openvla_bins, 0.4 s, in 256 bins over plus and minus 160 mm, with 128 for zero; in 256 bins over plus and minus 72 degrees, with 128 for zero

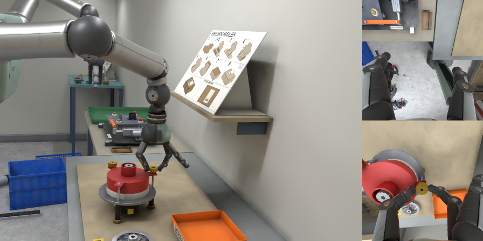R -86 147 1134, -7 97 23, 97 1 26, 24, tips 0 -23 145, 23 101 131, 0 19 147, -23 101 131. L -394 -170 1634, -8 97 23, 24 24 -94, 126, tips 0 76 145, 23 -74 147, 0 -74 147, -23 -74 147. Base. Camera 572, 8 -97 -23

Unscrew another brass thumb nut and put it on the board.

127 127 128 135 40 107 11 128 138 124 128 120 135 128 113 121 128 119 135 128 128 128 128 128 128 255 128 128 128 128 128 128 128 128 128 128 128 128 128 128 128
